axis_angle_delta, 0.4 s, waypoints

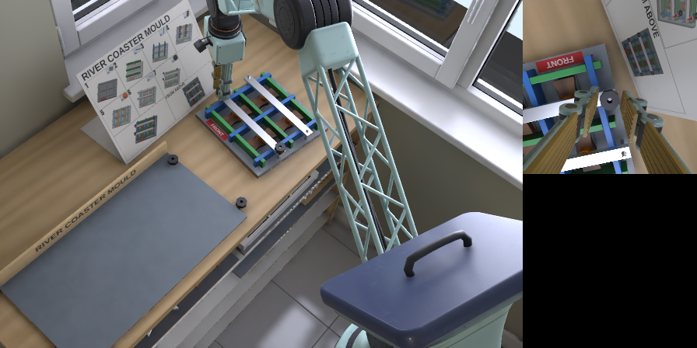R 874 -386 885, 0 0 -100, 87 -49 0, 38. Camera 72 567 2289, 30 -47 -83, -76 -65 9

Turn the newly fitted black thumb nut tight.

position: 0.0 0.0 0.0; rotation: 0.00 0.00 1.00 38.5
